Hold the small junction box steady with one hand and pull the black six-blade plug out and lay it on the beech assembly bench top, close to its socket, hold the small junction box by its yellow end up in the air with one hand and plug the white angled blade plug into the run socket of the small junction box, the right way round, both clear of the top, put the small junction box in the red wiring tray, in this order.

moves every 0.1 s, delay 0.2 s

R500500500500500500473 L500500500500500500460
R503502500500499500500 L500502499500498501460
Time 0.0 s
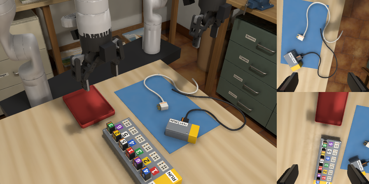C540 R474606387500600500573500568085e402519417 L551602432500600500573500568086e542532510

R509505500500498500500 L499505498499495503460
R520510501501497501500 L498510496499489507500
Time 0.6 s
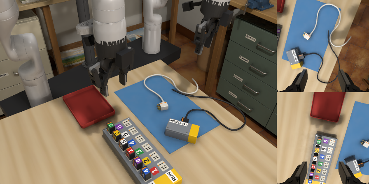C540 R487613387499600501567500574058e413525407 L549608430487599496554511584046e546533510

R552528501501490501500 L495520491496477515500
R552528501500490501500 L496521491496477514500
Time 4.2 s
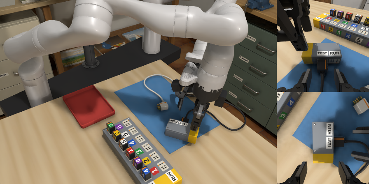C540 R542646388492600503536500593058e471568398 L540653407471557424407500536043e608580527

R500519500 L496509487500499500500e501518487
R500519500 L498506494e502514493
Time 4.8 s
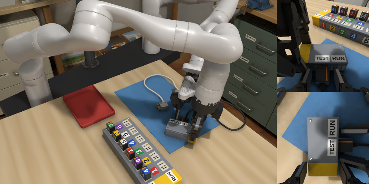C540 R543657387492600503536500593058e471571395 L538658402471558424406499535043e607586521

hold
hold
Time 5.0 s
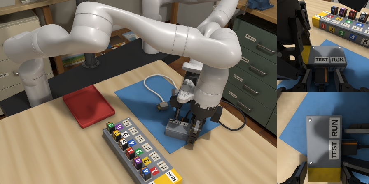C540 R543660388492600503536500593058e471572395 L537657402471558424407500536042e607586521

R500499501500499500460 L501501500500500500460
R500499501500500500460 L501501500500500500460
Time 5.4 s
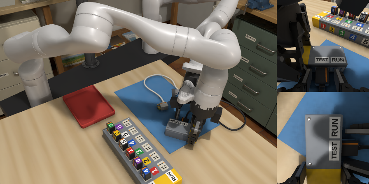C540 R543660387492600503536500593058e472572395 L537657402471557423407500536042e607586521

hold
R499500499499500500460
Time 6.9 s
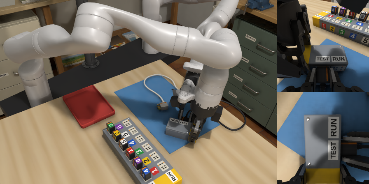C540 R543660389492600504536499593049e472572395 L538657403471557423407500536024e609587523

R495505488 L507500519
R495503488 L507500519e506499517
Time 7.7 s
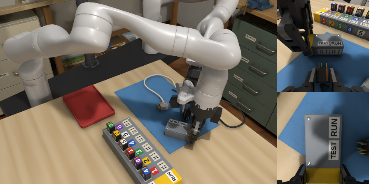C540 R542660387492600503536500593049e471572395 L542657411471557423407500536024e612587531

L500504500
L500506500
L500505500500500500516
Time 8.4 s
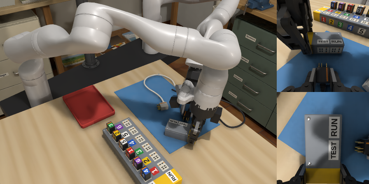C540 R542660387492600503536500593049e471572395 L541659411471557424407500536029e612589530

hold
hold
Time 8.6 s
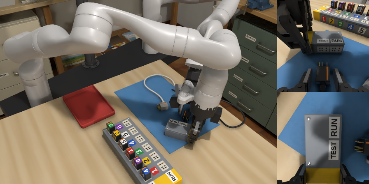C540 R542660387492600503536500593049e471572395 L541659411471557424407500536040e612589530

hold
L500493500
R501500501 L500487500500500500497
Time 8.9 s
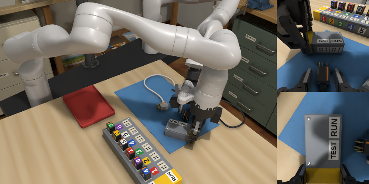C540 R542660387492600503536500593049e471572395 L541659411471557424407500536040e612589530

R501498501 L499484501500501500500
R500496501 L498487502500503501500
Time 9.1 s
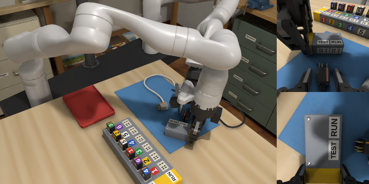C540 R542660387492600503536500593049e471572395 L541656411471557423407500536040e611585531

R499493499 L497486501499504501500
R500492498 L497487502499505501500
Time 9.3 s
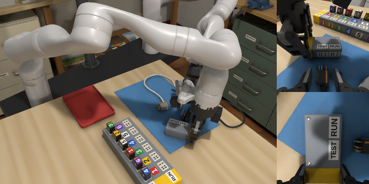C540 R542659388492600503536500593049e472572395 L541653412469557424407499537039e609579532

R500493499 L495487503500505501500
R500494500 L496491501500504501500
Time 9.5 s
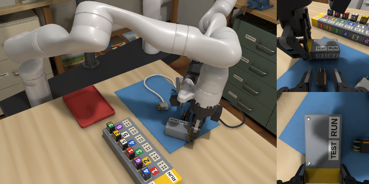C540 R542658387492600503536500593049e471571395 L540651412466556425409499541037e606572532

R500493500 L496497500499505500500e465459486
R500492500 L496502502499505500500e464465483
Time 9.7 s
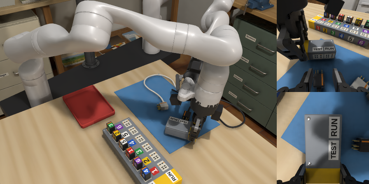C540 R542656387492600503536500593049e471571395 L539648412463556426410499543037e599561531

R499493500 L498497502499505501500e464469485
R500493500 L499495502499505501500e475480490
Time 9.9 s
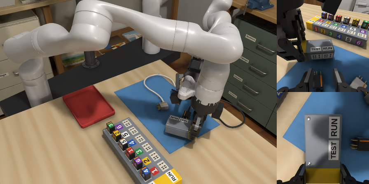C540 R542655387492600503536500593049e471570396 L538648413460555427412499547037e591553527

R500493500500501500500 L498498502499505501500e488492493
R499493500 L496501502500505501500
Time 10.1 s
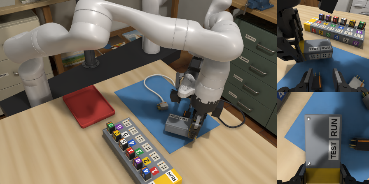C540 R542653387492600503536500593049e471569396 L539647413457554428413499550037e585548525

R499493499 L496501502500505501500
R499493499 L497500502499505501500
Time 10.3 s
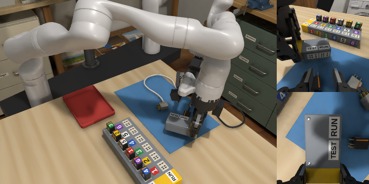C540 R542652388492600503537500593049e471569396 L538647413454554429415498553037e584548524

R499493500 L496501502499505501500
R499492500500501500500 L496501503499507501500
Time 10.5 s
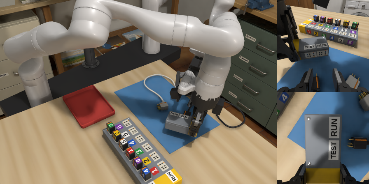C540 R542650387492600503537500593049e471568396 L537647414451553430418498556037e584548523

R493489497500506500500 L491501504498512502500
R486484494500510501500 L488501507497518503500
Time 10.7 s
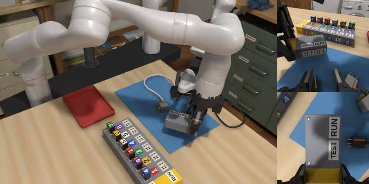C540 R542649387492600503537500593049e470568397 L536647415447552433420498561037e584549522

R480483492500513500500 L486502509497522504500
R476487493501516500500 L486502509497523504500
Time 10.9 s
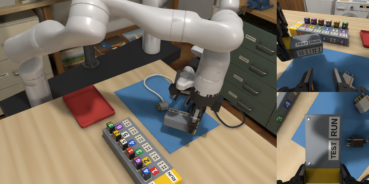C540 R539645386492600504544500590049e468565396 L533647416438549439429498570037e585551520

R473491490501519500500 L484502510497524504500
R471490489500520501500 L484502510497524504500
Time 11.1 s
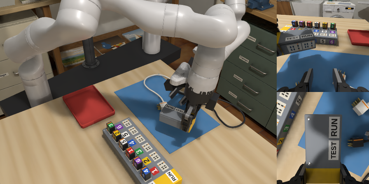C540 R534643385493600505555500584049e462560394 L530648418427546449442498581037e587556515

R472490490500519501500 L486503509497523504500
R478493493501515500500 L489502507498518503500
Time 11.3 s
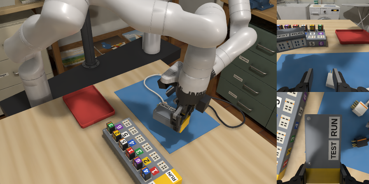C540 R527641382493600505567500574049e456555392 L527648421418543462458499591037e588562510

R486496494501510500500 L494501504499511502500
R494497498 L497500501499505502500
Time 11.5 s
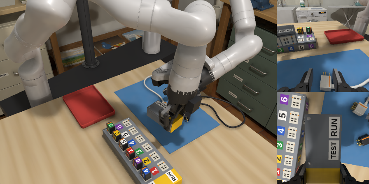C540 R522639380494600506576500565049e450551391 L525648422412540473471500596037e588568505

hold
hold
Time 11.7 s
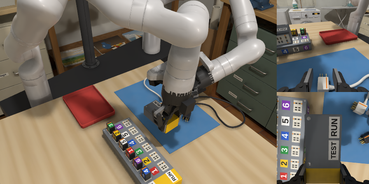C540 R521639380495600507578500562049e449550391 L524649423411539477475500597037e588570504

hold
L499505500
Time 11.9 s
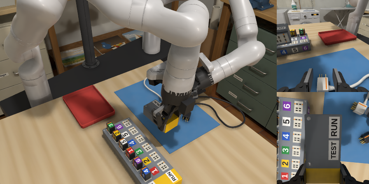C540 R521638380494600507578500562049e449550391 L524649423411539477475500597037e588570503

R500500500 L498510500
L497514499
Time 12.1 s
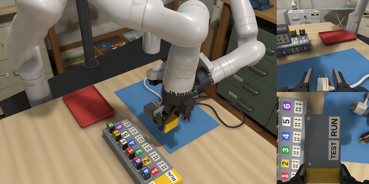C540 R521638380494600507578500563049e449550391 L524649423411539477475500597037e588571503

L497514499
L497514499
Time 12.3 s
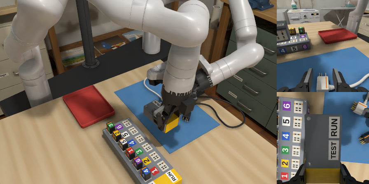C540 R521638380494600507578500563049e449550391 L523652422411539477475500597037e589573502

L497512499
L498507499
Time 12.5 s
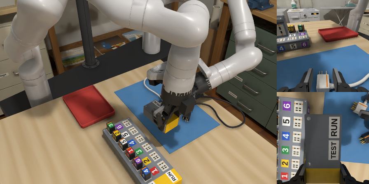C540 R521638380494600507578500563049e449550391 L523655422411538477475500597037e589575501

hold
hold
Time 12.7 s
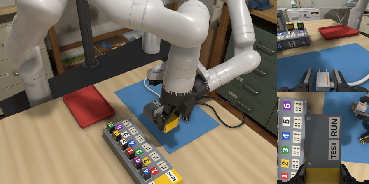C540 R521638380494600507578500563049e449550391 L522657422411538477475500597037e589576501

L500500500500500499463
hold
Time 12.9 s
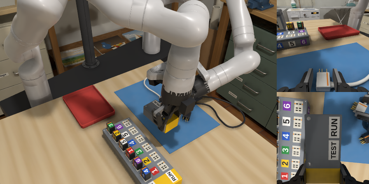C540 R521638380494600507578500563049e449550391 L522657422411538477475500597037e589576501

L500499501500500500500
hold
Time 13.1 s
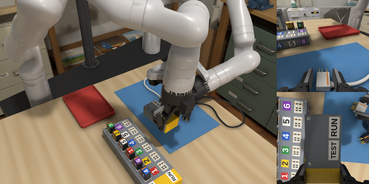C540 R521638380494600507578500563049e449550391 L522657422411539477475500597037e589576501

hold
L500500499
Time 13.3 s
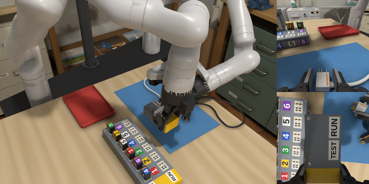C540 R521638380494600507578500563049e449550391 L522657422411539477475500597033e589575501

hold
hold
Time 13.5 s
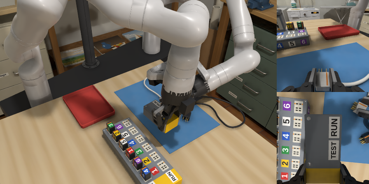C540 R521638380494600507578500563049e449550391 L522657422411539477475500597024e589575501

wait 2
L500494500
L500486500500499500500
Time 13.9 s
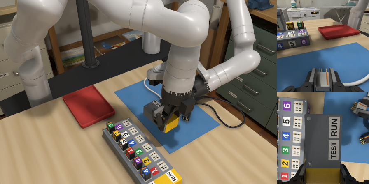C540 R521638380494600507578500563049e449550391 L522657422411539477475500597024e589576501

L501475498500498500500e493480506
L502470495500496500500
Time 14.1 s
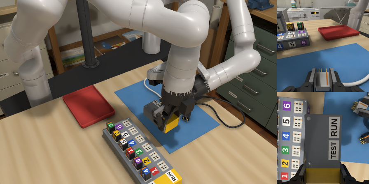C540 R521638380494600507578500563049e449550391 L522654422411539476474500597024e589574502

L503469486500490500500
L506471476500482500500
